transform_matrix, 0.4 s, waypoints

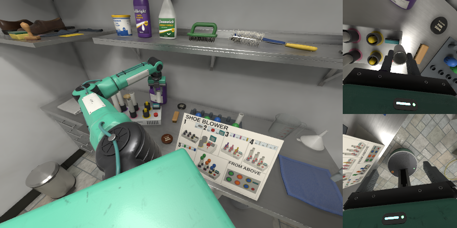R 499 -39 358, 0 0 -100, 0 -100 0, 110. L 324 796 221, 9 18 -98, 89 -45 0, 32. Base. Head 65 40. Camera 90 80 657, 32 69 -65, 91 -42 0
right matrix: 1.000 0.000 -0.002 0.499 0.000 -1.000 -0.002 -0.039 -0.002 0.002 -1.000 0.358; gripper: 0.110
left matrix: 0.439 0.893 0.094 0.324 0.875 -0.449 0.180 0.796 0.203 0.003 -0.979 0.221; gripper: 0.032
base: 0.000 0.000 0.000
head: 1.133 0.703

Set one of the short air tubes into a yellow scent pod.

right matrix: 1.000 0.000 -0.001 0.499 0.000 -1.000 -0.001 -0.038 -0.001 0.001 -1.000 0.358
left matrix: 0.386 0.919 0.080 0.241 0.899 -0.394 0.190 0.851 0.206 -0.001 -0.979 0.224; gripper: 0.022
